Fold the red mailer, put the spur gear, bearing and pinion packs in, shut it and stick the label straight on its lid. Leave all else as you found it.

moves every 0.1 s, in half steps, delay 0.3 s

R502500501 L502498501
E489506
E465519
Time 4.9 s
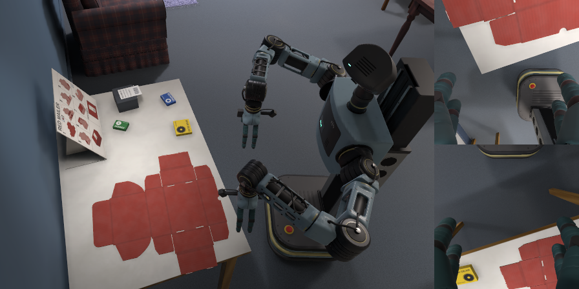C551 R537753471500600500498500400111t519434631i519566631m481566631r481434631e560708543 L529756387500600500502500600112t519566631i519434631m481434631r481566631e591712344

E434535
R501498503 E413545
E414545
E437533
hold
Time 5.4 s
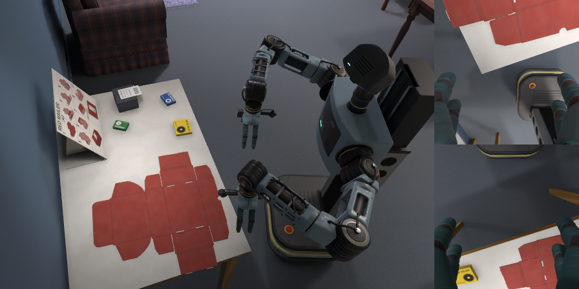C551 R537753471500600500498500400111t519434631i519566631m481566631r481434631e560708543 L529756387500600500502500600112t519566631i519434631m481434631r481566631e591712344

hold
hold
hold
hold
hold
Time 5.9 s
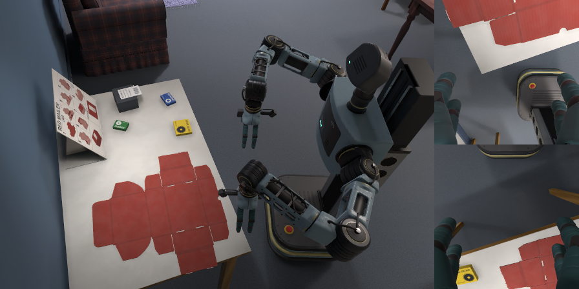C551 R537753471500600500498500400111t519434631i519566631m481566631r481434631e560708543 L529756387500600500502500600112t519566631i519434631m481434631r481566631e591712344

hold
R502494502 L502494502
R502482502e500484500 L502482502e498482502
R502466502e500468500 L502464502e498466502
R502448502e500452500 L502446502e498452502
R502436502e500446498 L502436502e496446502
R502436502e500444498 L502436502e496444502
R502440502e500444498 L502440502e496444502
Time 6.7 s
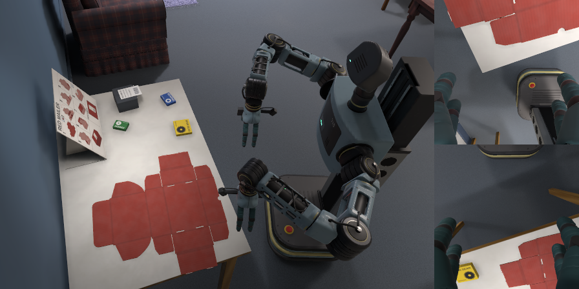C551 R537750471500600500498500400111t519434631i519566631m481566631r481434631e560706543 L528753387500600500502500600112t519566631i519434631m481434631r481566631e591710344

R502444502e500446500 L502442502e498444502
R502448502e500448500 L502446502e498446502
R502450502e498452500 L502450502e498450500
R502448502e498448500 L502448502e498446500
R502442500e498444500 L502442502e498442500
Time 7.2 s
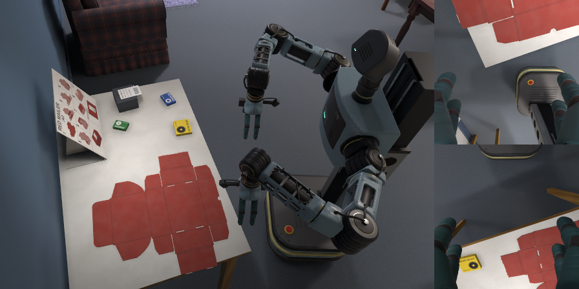C551 R537738471500600500498500400111t519434631i519566631m481566631r481434631e561695543 L528741387500600500502500600112t519566631i519434631m481434631r481566631e591699344

R502438500e500438498 L502436502e498438502
R502440502e500442498 L502440502e498442502
R502448502e500448500 L502446502e498446502
R502460502e498454502 L502458502e498452500
R502474502 Le498464500
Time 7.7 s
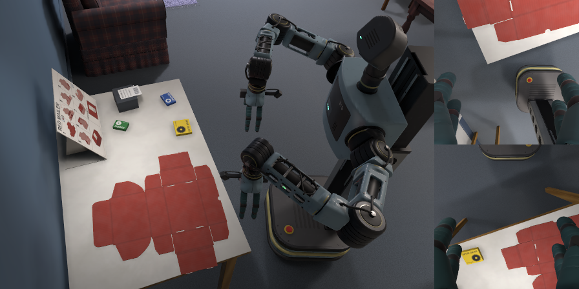C551 R537729471500600500498500400111t519434631i519566631m481566631r481434631e560684543 L528731387500600500502500600112t519566631i519434631m481434631r481566631e591689344

hold
hold
hold
hold
B502500503
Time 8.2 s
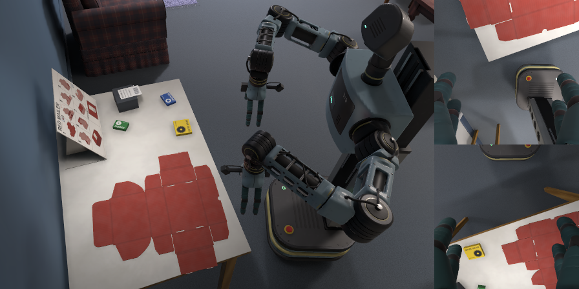C551 R537721471500600500498500400111t519434631i519566631m481566631r481434631e560676543 L529724387501600500502500600112t519566631i519434631m481434631r481566631e591680344

B510500513
B522500529
B535501544
B544502555
B549502562
B551502566
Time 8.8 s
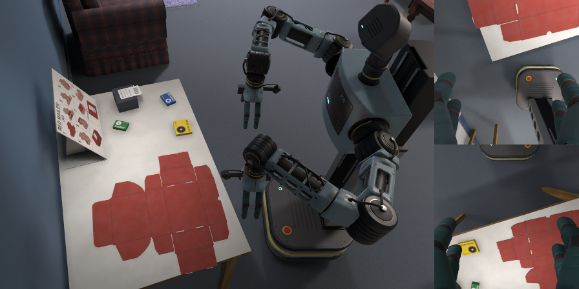C551 R532721466500600500503500400111t519434631i519566631m481566631r481434631e553676540 L528724381500600500497500600112t519566631i519434631m481434631r481566631e591680342

B549503564
B544503557
B535502545
B524500531
B511500515
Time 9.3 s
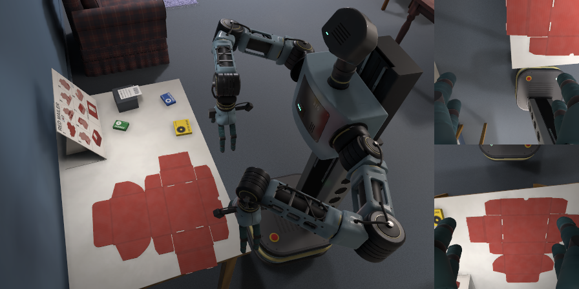C551 R508721439500600500525500403111t519434631i519566631m481566631r481434631e514675518 L523724356501600500475500597112t519566631i519434631m481434631r481566631e594680333

hold
hold
hold
hold
hold
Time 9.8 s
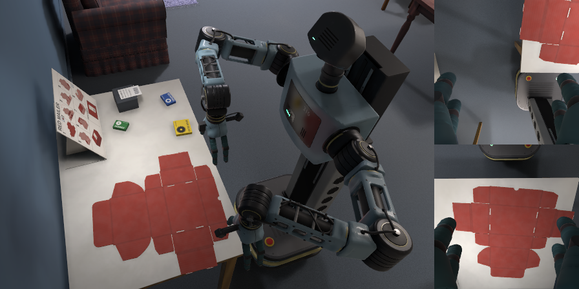C551 R502721429500600500533500405111t519434631i519566631m481566631r481434631e498675505 L523724347500600500467500595112t519566631i519434631m481434631r481566631e597680329

hold
hold
R459522515491504514500 L485506512497528508500
R415548526482508528500 L466516520495558513500
R380576535474510538500 L448524529494582517500
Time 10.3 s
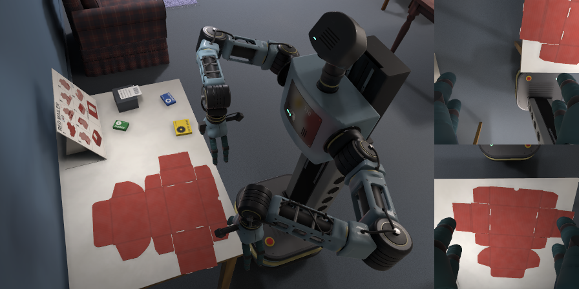C551 R502721429500600500533500405111t519434631i519566631m481566631r481434631e499675505 L523724347500600500467500595112t519566631i519434631m481434631r481566631e597680329

R373592537471510541500 L442526533492592518500
R378604536474510540500 L442528533491594520500
R385614534474510540500e504554567 L443530531490594522500e475504504
R390620532474508538500 L443534531488594523500e475504504
R394626531475508536500 L443538531484594522500
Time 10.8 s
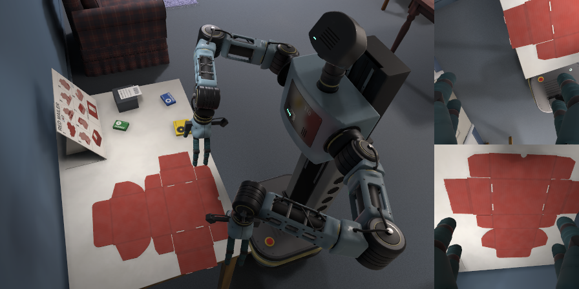C551 R484733433482598488528494404111t519434631i519566631m481566631r481434631e498681515 L515728351492600499509502600112t519566631i519434631m481434631r481566631e593680329

R398630531474508533500 L443544531480594523500
R400634531474508531500 L443548531478594522500
R403638530474506531500 L443550531475592523500
R412632529478506528500 L443552531473592523500
R438598521484504522500 L443554529471590522500e465514509
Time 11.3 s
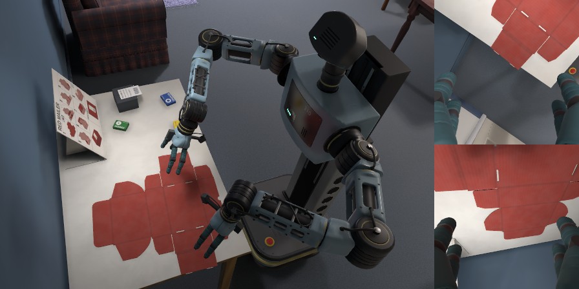C551 R462756438459587474525484404111t519434631i519566631m481566631r481434631e499692526 L503735357477597499566516574112t519566631i519434631m481434631r481566631e588682330

L442558529467590522500e463514510
R487522506496500507500 L442560529465588522500e459512514
L443564529462588523500
L443566531461586522500
R502500501 L443568531458584524500
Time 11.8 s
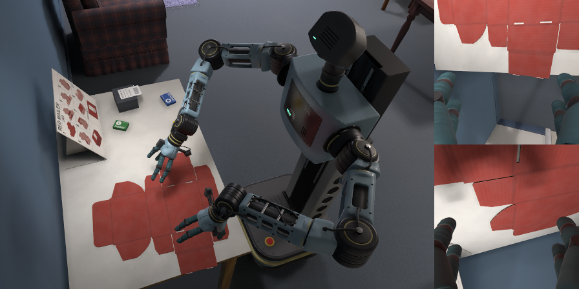C551 R448776442446577466524476406111t519434631i519566631m481566631r481434631e501705528 L492745362464593500591534524112t519566631i519434631m481434631r481566631e582685331

L443570531454584522500
L443572529452582524500
R502498501 L443574529450580523500
L443576529447580524500e444526534
Re498494495 L443578531445578523500
